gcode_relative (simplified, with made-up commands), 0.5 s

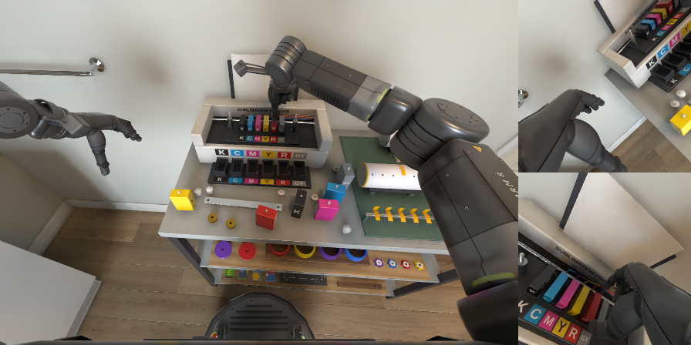R 641 -47 172, 0 0 -100, 100 -7 0, 37, tips 15 11 124, 15 82 126, 6 44 74, -10 40 66, -21 39 59. L 438 342 192, 0 0 -100, -97 25 0, 96, tips 15 12 123, 21 -106 124, 4 -106 125, -13 -107 122, -28 -104 102. Base. Head 0 50. Camera 81 2 563, 62 0 -78, 0 -100 0

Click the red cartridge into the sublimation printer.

T1 G91 G1 X0.1 Y0.0 Z-3.2 A0.0 B0.0 C0.0 S12.8
T1 M100 (thumb) 0.1 16.6 0.1
T1 M100 (index) 0.0 -20.1 0.1
